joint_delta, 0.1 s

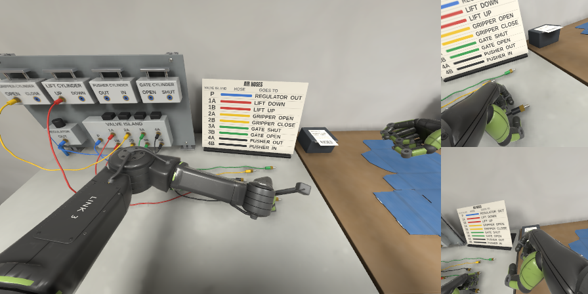R joints 124 102 -103 97 -56 63 -158, 412 -438 1086, 15 77 -62, 98 -18 1, 15, tips 17 25 106, 17 68 107, 6 43 74, -10 40 66, -21 39 59. L joints 81 -1 -100 102 -144 74 -61, 399 -187 853, -2 -38 -92, -100 5 0, 15, tips 17 -26 107, 17 -68 108, 7 -43 74, -10 -40 66, -21 -39 60. Torso joints 366. Base. Camera 106 -5 1344, 76 -1 -65, -2 -100 0

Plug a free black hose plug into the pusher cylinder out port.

R500500500500500500500501t500501500i500500500m500500500r500500500l500500500 L495499495497494497503500t500501500i499500500m500499499r500500500l500500500 B500500500
